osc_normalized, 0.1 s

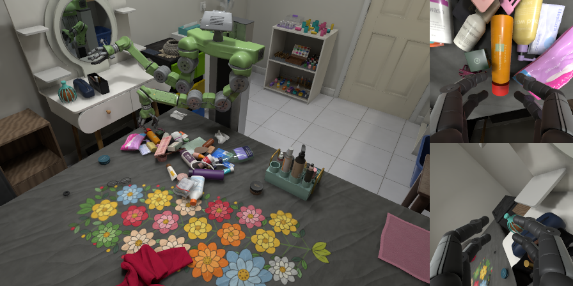R 477 -662 464, 97 -17 -17, -24 -65 -72, 40, tips 18 -28 147, 18 28 146, -18 28 147, -18 -28 147. L 416 -257 86, 0 0 -100, 96 -28 -1, 49, tips 19 33 146, 18 -32 146, -18 -32 146, -18 32 146. Base. Camera 1377 990 1163, -63 -46 -62, -61 79 3

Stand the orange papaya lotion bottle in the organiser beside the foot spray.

[0.000, 0.000, 0.000, 0.000, 0.000, 0.000, 0.36, 0.000, 0.000, 0.000, 0.000, 0.000, 0.000, 0.000, 0.000, 0.000, 0.000, 0.000, 0.000, -0.005, -0.010, -0.082, 0.000, 0.000, 0.000, 0.24, 0.000, 0.027, 0.011, 0.000, -0.046, 0.011, 0.000, -0.046, 0.011, 0.000, 0.047, 0.011, 0.000, 0.000, 0.000]
